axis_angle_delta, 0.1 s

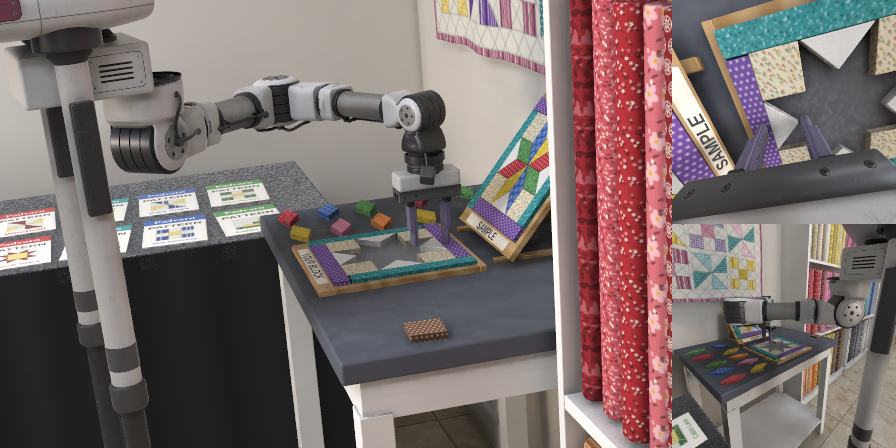R 682 -125 32, 0 0 -100, -98 18 0, 45. Base. Camera -121 -1822 619, 33 90 -28, 92 -37 -9

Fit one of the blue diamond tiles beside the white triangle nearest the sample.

position: 0.4 0.8 1.7; rotation: -0.03 -0.09 -0.99 0.2; gripper: 5.2
base: 0.0 0.0 0.0
